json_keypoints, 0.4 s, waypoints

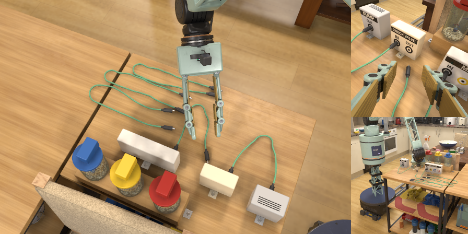R 679 205 831, -66 42 -62, 54 84 0, 56. Base. Camera 380 519 1795, 36 -25 -90, -63 -78 -3
{"arm": {"points": [758.2, 154.2, 905.5, 658.2, 172.7, 831.3, 699.0, 237.1, 831.5]}, "base": [0.0, 0.0, 0.000]}

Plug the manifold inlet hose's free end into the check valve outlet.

{"arm": {"points": [724.7, 175.1, 852.1, 633.6, 207.4, 777.7, 657.3, 244.7, 778.0]}}
